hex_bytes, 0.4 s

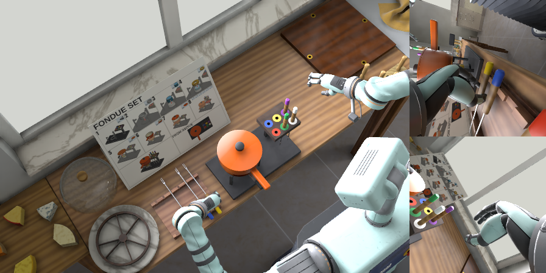R 291 1238 764, -28 89 35, -79 -42 44, 38, tips 12 14 104, 18 64 105, 3 65 106. L -53 1535 513, -16 86 49, -87 11 -47, 8, tips 12 -25 104, 13 -55 105, 5 -36 62. Base. Camera 1558, -4 90 44, 100 5 0

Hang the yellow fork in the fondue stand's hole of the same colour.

800800800800800800878800800800800800800800800800800800800800800800FA27FE7C87F680D85C7FC800800800800800800
